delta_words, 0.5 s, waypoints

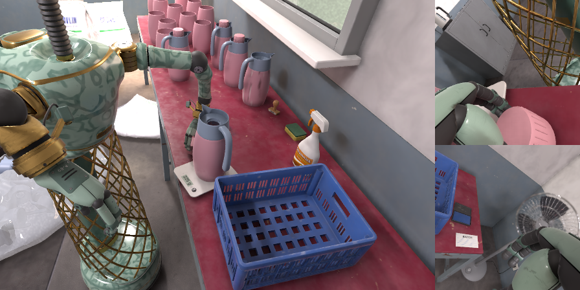R -166 384 248, 0 100 0, 89 0 -46, 43, tips 13 12 105, 18 68 105, 4 67 105. L -61 770 875, 1 100 0, 38 0 92, 60, tips 13 2 104, 18 -69 105, 4 -72 105. Camera 1545, 4 66 75, 100 -6 0

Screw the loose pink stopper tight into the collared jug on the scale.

R right 0 tipaway 0 open 1t500499500i500500500m500500500 L right 0 close 22t503453491i499528493m500515496
